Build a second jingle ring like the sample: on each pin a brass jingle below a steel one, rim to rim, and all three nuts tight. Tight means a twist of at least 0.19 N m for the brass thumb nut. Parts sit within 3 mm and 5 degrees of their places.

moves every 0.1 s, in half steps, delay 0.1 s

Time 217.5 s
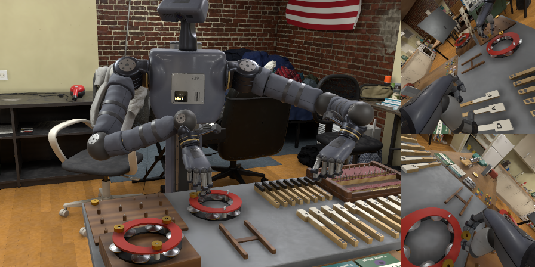C516 R507627537499600498540499408017t514530624i523563625m506563625r490543556l478542551e423605579 L594613534500600500582500557031t516485607i516421608m506456574r491460566l479461559e618574623

R576514485
R553514491498502501500
R530510494
R512506497t500509498
Rt500507499i500497500m500495499
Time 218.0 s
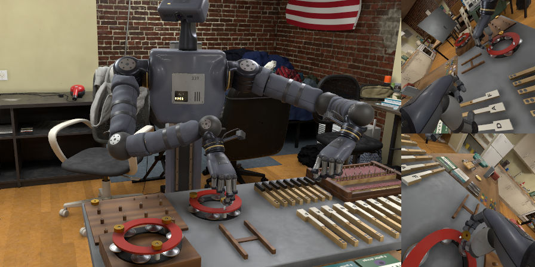C516 R520630535498600497538498408017t514530624i523563625m506563625r490543556l478542551e436605578 L594613534500600500582500557031t516485607i516421608m506456574r491460566l479461559e618574623

R498500501499500498500
hold
Rm500495498
R500500500
R500502500
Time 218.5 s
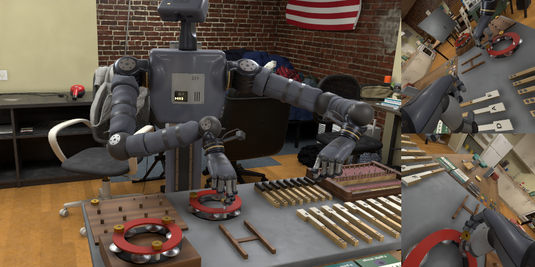C516 R520630535499600497538498408018t514530624i524563626m506563626r490543556l478542551e436605578 L594613534500600500582500557031t516485607i516421608m506456574r491460566l479461559e618574623

R500504500
R500506500501502502500
R500510500
R500512500
R500512500
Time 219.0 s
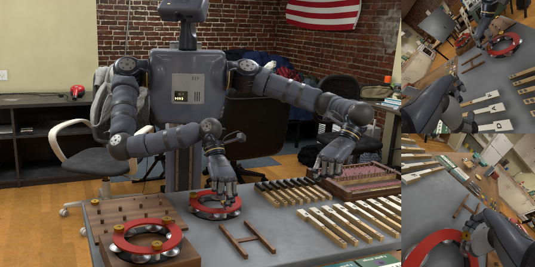C516 R520632535498600497537498407018t514530624i524563626m506563626r490543556l478542551e436605578 L594613534500600500582500557031t516485607i516421608m506456574r491460566l479461559e618574623

R500510500
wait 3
Rt500504499i500499499m500498499
Rt500501500i500499500m500499500
Rt500498500i500502500m500501500
Rt500497500i500503500m500503500
Rt500496500i500504500m500504500
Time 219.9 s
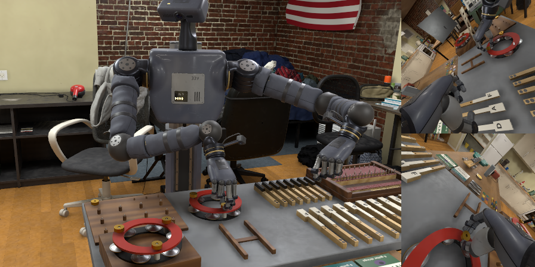C516 R520634535498600497537498407021t514528625i524564626m506564626r490543556l478542551e436606579 L594613534500600500582500557031t516485607i516421608m506456574r491460566l479461559e618574623

Rt500495500i500506500m500506500r500499502l500499501
Rt501498500i500504500r500499504l501497503
Rm500502500l500499504
Rr500499506l500499503
Rl500501504
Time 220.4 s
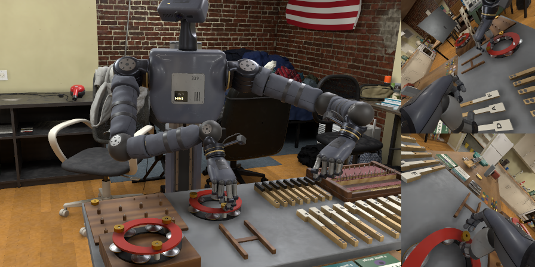C516 R521634535498600497537498407030t515524625i524570626m506570626r490541560l478540554e436606579 L594613534500600500582500557031t516485607i516421608m506456574r491460566l479461559e618574623

R498494501r500499505l501499504
R496484502r500500502l501499504
R486474502500496500500r500500502
R469466504500494500500
R444468506500490500500
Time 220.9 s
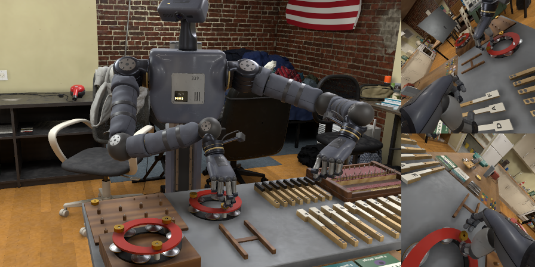C516 R518629535498600497539498408030t515524625i524570626m506570626r490540566l479539559e433605578 L594613534500600500582500557031t516485607i516421608m506456574r491460566l479461559e618574623

R421480509502484499500e416496501
R405490512504482498500e397496509
R401492513504482498500
R401494511502480499500
R399494512503480501500
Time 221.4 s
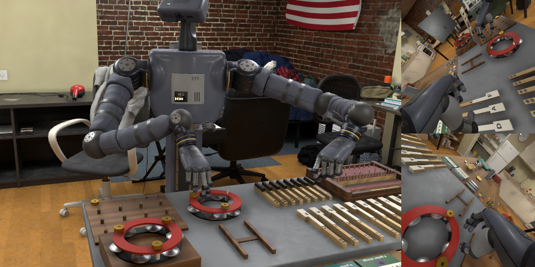C516 R498625538500600498551499414030t515524625i524570626m506570626r490540566l479539560e412604580 L594613534500600500582500557031t516485607i516421608m506456574r491460566l479461559e618574623

R400496514503480501500
R401496511502480499500
R401498511502482499500
R399502512502482499500
R400506514502480499500
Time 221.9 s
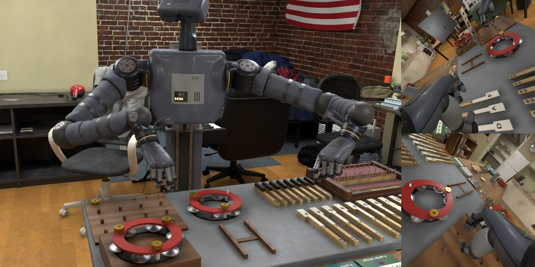C516 R468624541500600499567499426030t515524625i524570626m506570626r490540566l479539560e379596595 L594613534500600500582500557031t516485607i516421608m506456574r491460566l479461559e618574623

R401508513503480501500
R401510511503482501500
R401510511500482500500
R401510513500480500500
R401510513500480500500
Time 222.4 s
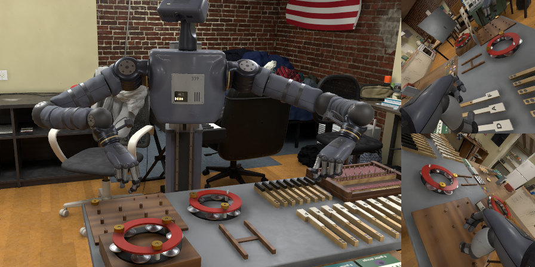C516 R443626545500600500579500438030t515524625i524570626m506570626r490540566l479539560e362585609 L594613534500600500582500557031t516485607i516421608m506456574r491460566l479461559e618574623

R409514510500482500500
R423518508502486499500
R447520507502490499500
R469518504501494502500
R487514501
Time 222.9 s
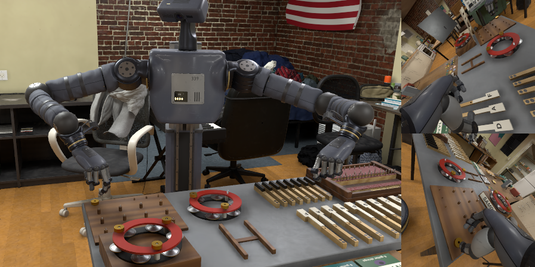C516 R421630547501600500587499450030t515524625i524570626m506570626r490540566l479539560e354572621 L594613534500600500582500557031t516485607i516421608m506456574r491460566l479461559e618574623

hold
hold
hold
R501504502t500498500i500501500m500501500
R501510502
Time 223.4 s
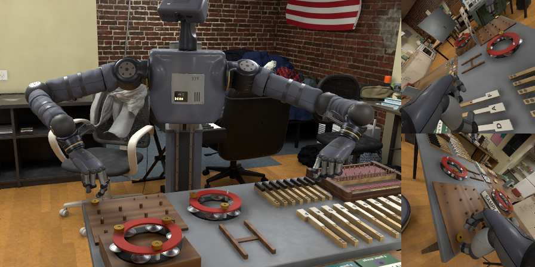C516 R419632548500600500587500451031t515524625i524570626m506570626r490540566l479539560e353572622 L594613534500600500582500557031t516485607i516421608m506456574r491460566l479461559e618574623

R501516502t500499500
R500522500499498498500
R500526500
R501524502
R500518500
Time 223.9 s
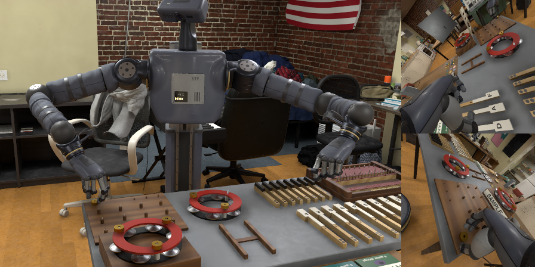C516 R419638548500600500588499452033t515523625i524571626m506571626r490540566l479539560e354574622 L594613534500600500582500557031t516485607i516421608m506456574r491460566l479461559e618574623

R500510500
R500504500
hold
hold
Rt500505500i500495500m500494500
Rt500506500i500494500
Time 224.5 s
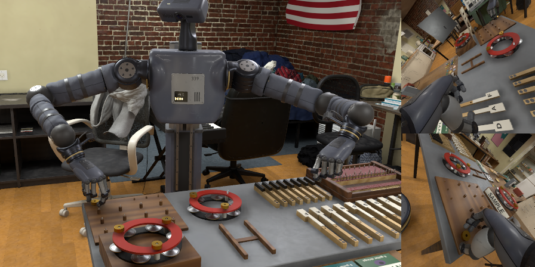C516 R419639548500600500588500452032t515523625i524571626m506570626r490540566l479539560e354575622 L594613534500600500582500557031t516485607i516421608m506456574r491460566l479461559e618574623

R498502501t500506500i500494500m500493500
Rt500505500i500493500m500494499
R500500500t500505500
Rt500503499i499498499m500498499
Rt501508497i499498498m500497498r500500498l500501498
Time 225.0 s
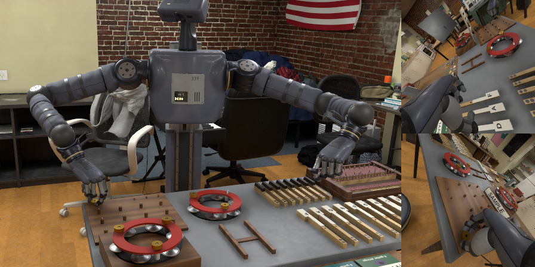C516 R419640548500600500588500452019t515529625i524562626m507563626r490540566l479539560e354575622 L594613534500600500582500557031t516485607i516421608m506456574r491460566l479461559e618574623

Rt501510497i499497498m500496498r500500497l501500497
Rt501510497i499496499m499495498r500500497l501500497
R500498500i499495499r500500497l501501497
R500496500t501510497r500500497l501501498
R500492500i499494498r500500497l500500498
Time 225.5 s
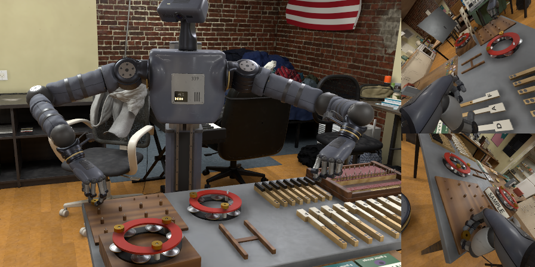C516 R419639548500600500588500452017t515530624i524563625m506562625r490540562l479540556e354575622 L594613534500600500582500557031t516485607i516421608m506456574r491460566l479461559e618574623

R500490500m500495498r500500497l500500498
Rl500500498
Rt500508498i499495499r500501497l500501498
Rt500507499i500496499m500496499l500501498
hold
